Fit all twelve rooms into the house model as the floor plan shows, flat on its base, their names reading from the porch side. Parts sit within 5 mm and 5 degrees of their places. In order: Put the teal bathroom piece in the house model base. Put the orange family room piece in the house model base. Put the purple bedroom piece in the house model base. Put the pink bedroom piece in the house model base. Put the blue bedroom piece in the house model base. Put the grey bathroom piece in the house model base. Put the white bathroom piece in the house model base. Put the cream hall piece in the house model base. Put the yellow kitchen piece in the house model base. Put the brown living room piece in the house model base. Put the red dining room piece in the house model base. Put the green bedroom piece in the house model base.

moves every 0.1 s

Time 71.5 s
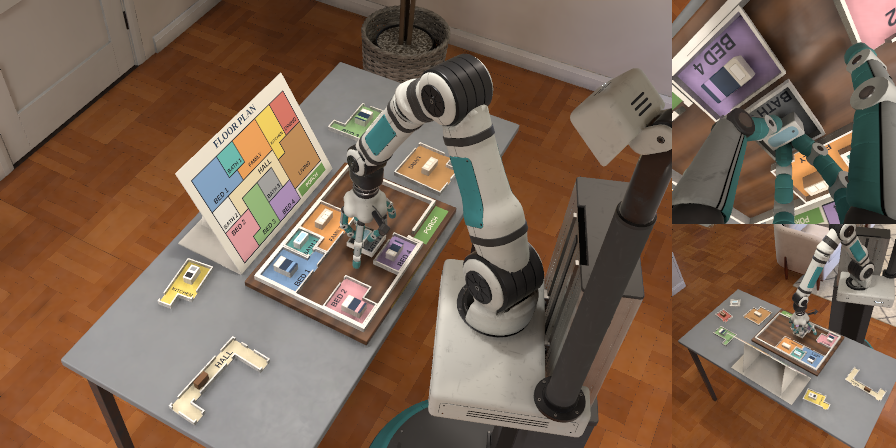C549 R514862562500600500414500551017t500483647i589471645m510513646r491513647l411471645e548716514

R501501500500500499500
R501502500500499498500
R500503500
R500504500
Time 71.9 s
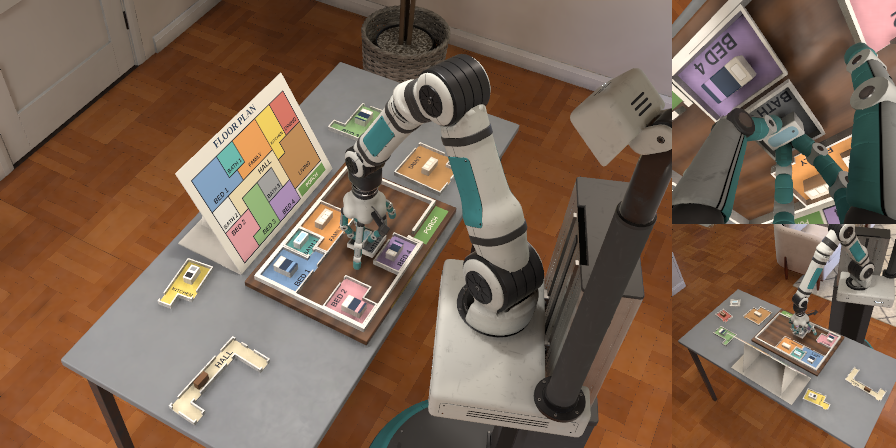C549 R515863562502600500413502550017t500483647i589471645m510513646r490513647l411471645e547717515

R501504500
R501504499
R501504499
R502504499
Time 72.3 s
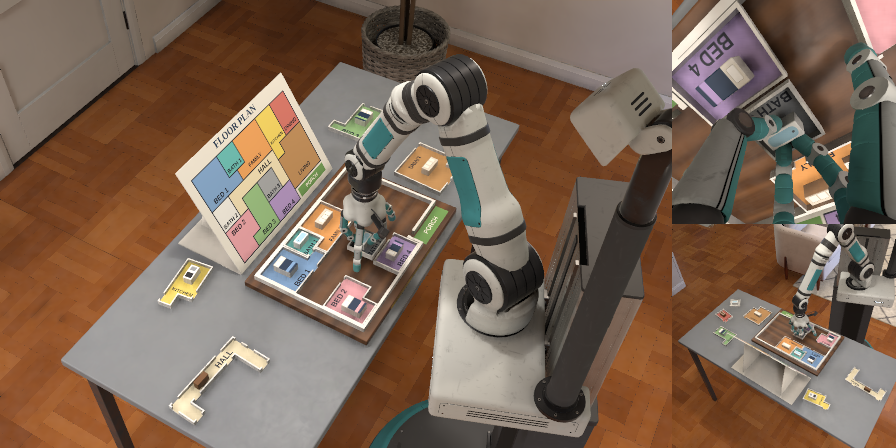C549 R515866562502600500413502550017t500483647i589471645m510513646r490513647l411471645e546718516

R502504499
R502505498
R502505499
R501504499
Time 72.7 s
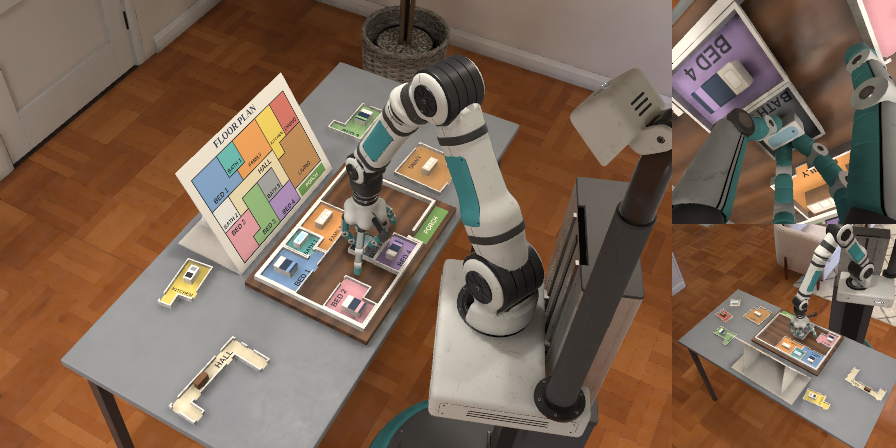C549 R515868561502600500413502550017t500483647i589471645m510513646r491513647l411471645e545719517

R501502500
R501499500
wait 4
Rm500493497r501491496
Rt500506497m500496499r501495498
R500499499t500501500m500499500r500499500
Rt500499500m500501500r500501500
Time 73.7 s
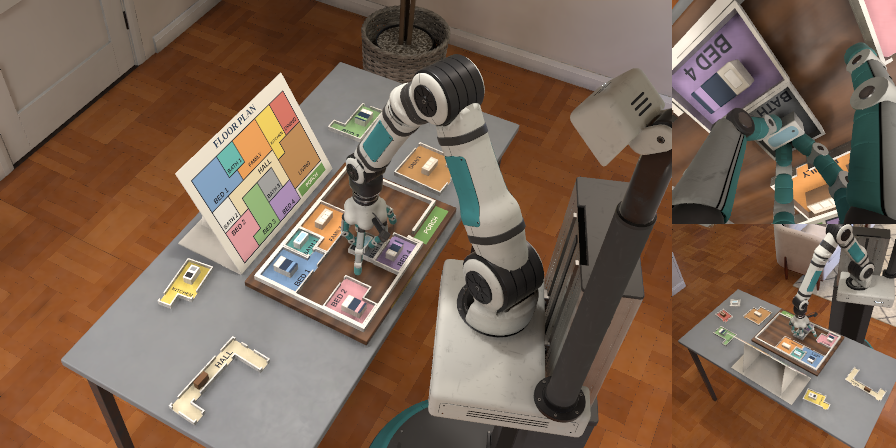C549 R515868561502600500413502550018t500482647i589471645m510514646r490513647l411471645e545719517

R501499500r499501500
R501499500t500499499m501501499
Rr499501500
R500497499t500496500i502500499m503503500r497504500l498499499
R501494499r497503500
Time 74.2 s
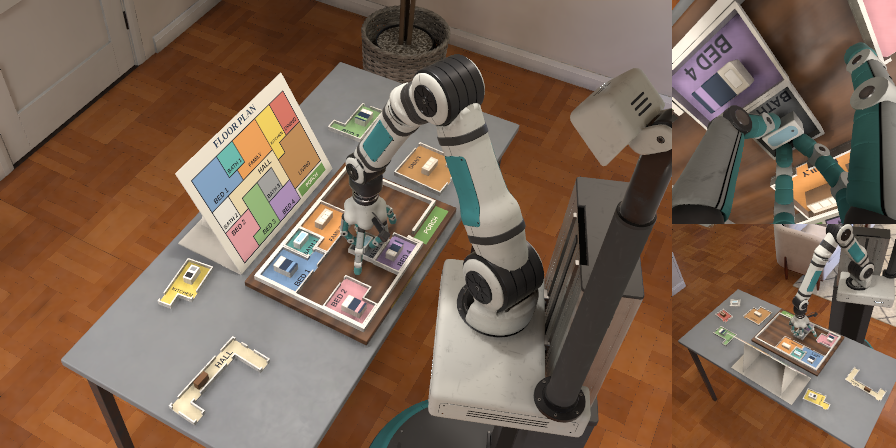C549 R515868561502600500413502550022t500480647i589471645m511515645r489515647l411471645e546719517

R501490500t500498500i504499498r497503500l496499498
R502485502i512496493l487496493
R506483508500499500500i515495491l484495490
R513485517500496500500i515495490
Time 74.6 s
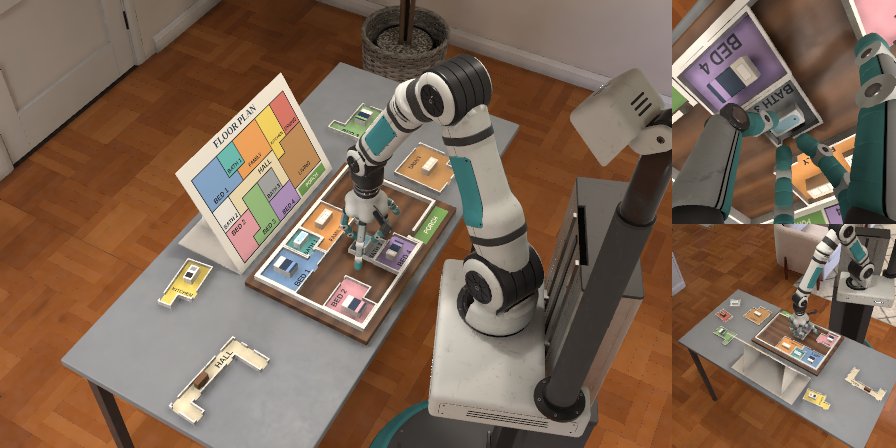C549 R516863562502600500413502550028t500478647i596469641m513517646r487518647l403469641e549716514

R521489528500494500500i512496491m500501501l489496492
R530493539500491500500i508497493l492497494
R535497547500489500500l494498495
R538499551500489501500i502499498
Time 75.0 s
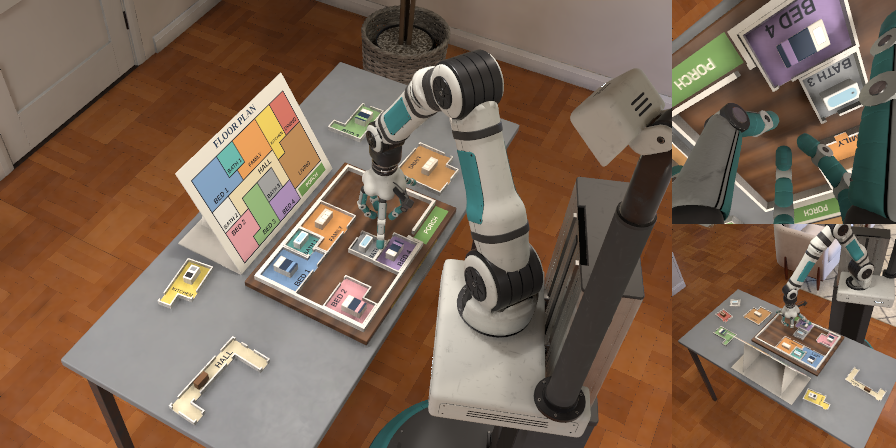C549 R528859579501600500407501538029t500478647i610464631m513518647r486518647l388464630e554718520

R539500552500489500500i503499497
R539499552500488500500l498499498
R538499552500488500500
R538500552501489500500
